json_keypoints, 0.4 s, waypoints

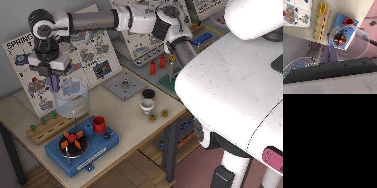R 727 169 247, 0 0 -100, -86 -51 0, 3. Base. Camera -70 582 989, 53 -53 -67, -70 -71 0
{"arm": {"points": [727.3, 168.3, 367.4, 737.5, 174.6, 247.4, 717.4, 162.5, 247.3]}, "base": [0.0, 0.0, 0.000]}

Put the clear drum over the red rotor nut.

{"arm": {"points": [698.0, 209.8, 288.1, 706.2, 215.5, 168.1, 688.9, 205.1, 168.1]}, "base": [-0.1, 0.1, 0.000]}
